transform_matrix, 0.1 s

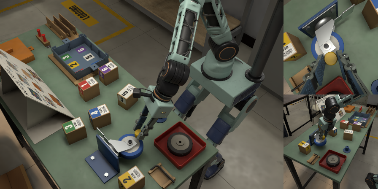R 564 99 136, 38 -14 -92, -33 -94 0, 30. Base. Camera 943 583 1025, -41 -52 -75, -79 61 1
matrix: 0.865 -0.333 0.377 0.564 -0.303 -0.943 -0.137 0.099 0.401 0.005 -0.916 0.136; gripper: 0.030
base: 0.000 0.000 0.000

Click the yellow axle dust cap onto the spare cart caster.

matrix: 0.861 -0.332 0.385 0.571 -0.303 -0.943 -0.136 0.102 0.409 0.000 -0.913 0.134; gripper: 0.021
